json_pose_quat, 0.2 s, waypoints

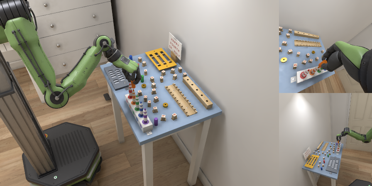R 447 -341 188, 5 -4 -100, 71 -70 6, 10, tips 15 35 124, 24 59 125, 6 60 125, -10 42 56. Base. Camera 112 -1147 927, 30 66 -69, 89 -45 -4
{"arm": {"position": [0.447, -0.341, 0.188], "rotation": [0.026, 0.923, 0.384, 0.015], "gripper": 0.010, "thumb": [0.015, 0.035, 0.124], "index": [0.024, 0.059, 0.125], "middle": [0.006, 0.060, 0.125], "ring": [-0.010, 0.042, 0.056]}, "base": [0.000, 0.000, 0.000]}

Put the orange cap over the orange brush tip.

{"arm": {"position": [0.446, -0.342, 0.184], "rotation": [0.025, 0.924, 0.382, 0.013], "gripper": 0.000, "thumb": [0.016, 0.047, 0.120], "index": [0.023, 0.053, 0.123], "middle": [0.005, 0.054, 0.122], "ring": [-0.010, 0.042, 0.057]}}
